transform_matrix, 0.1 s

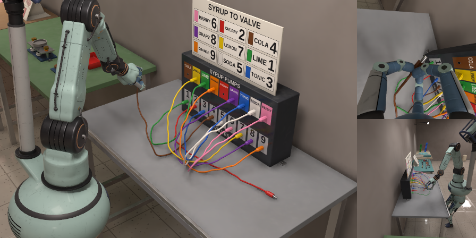R 470 312 196, 67 25 -69, 60 -73 32, 3, tips 0 -14 134, 0 -1 123, -7 11 133. Base. Camera -477 -1204 1101, 52 68 -52, 79 -61 0
matrix: 0.426 0.603 0.675 0.470 0.632 -0.732 0.255 0.312 0.647 0.318 -0.693 0.196; gripper: 0.003; thumb: 0.000 -0.014 0.134; index: 0.000 -0.001 0.123; middle: -0.007 0.011 0.133
base: 0.000 0.000 0.000

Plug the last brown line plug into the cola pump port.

matrix: 0.331 0.706 0.627 0.446 0.693 -0.633 0.346 0.334 0.641 0.319 -0.698 0.165; gripper: 0.000; thumb: 0.000 -0.007 0.129; index: 0.002 0.001 0.126; middle: -0.002 -0.001 0.126
